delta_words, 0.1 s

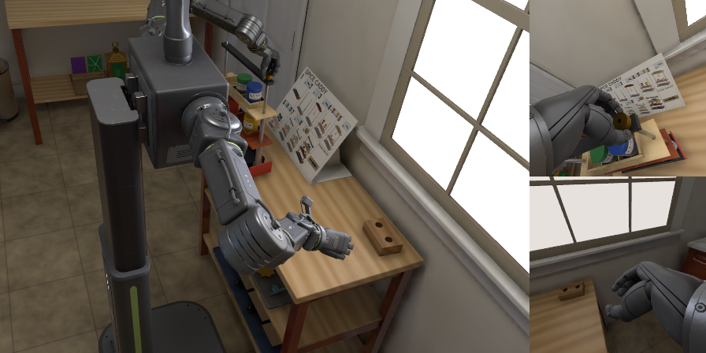R 283 938 925, 20 71 68, 96 0 -28, 24, tips 13 21 104, 18 58 106, 3 58 105, -11 58 103, -23 60 91. L 99 818 1543, 1 100 0, -70 0 -71, 29, tips 13 -18 105, 18 -59 105, 4 -60 105, -11 -60 102, -23 -62 92. Base. Camera 1240, 7 63 77, 99 -11 0

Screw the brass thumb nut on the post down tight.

R right 0 L right 0 close 6t500499500i500503500m500503500r500504500l500505500
